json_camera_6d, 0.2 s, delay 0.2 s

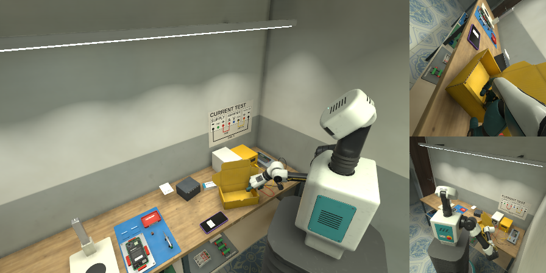R 311 342 1304, -5 66 75, -97 15 -19, 32, tips 16 14 108, 15 79 109, 6 43 74, -10 40 64, -21 39 59. Base. Camera 999, -4 -87 -50
{"arm": {"position": [0.311, 0.342, 1.304], "rotation": [0.234, 0.741, -0.630, -0.971, 0.148, -0.187], "gripper": 0.032, "thumb": [0.016, 0.014, 0.108], "index": [0.015, 0.079, 0.109], "middle": [0.006, 0.043, 0.074], "ring": [-0.010, 0.040, 0.064], "little": [-0.021, 0.039, 0.059]}, "base": [0.000, 0.000, 0.000]}

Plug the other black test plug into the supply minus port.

{"arm": {"position": [0.307, 0.317, 1.288], "rotation": [0.239, 0.743, -0.625, -0.970, 0.152, -0.190], "gripper": 0.032, "thumb": [0.015, 0.014, 0.109], "index": [0.015, 0.079, 0.109], "middle": [0.006, 0.044, 0.074], "ring": [-0.010, 0.040, 0.066], "little": [-0.021, 0.039, 0.059]}, "base": [0.000, 0.000, 0.000]}
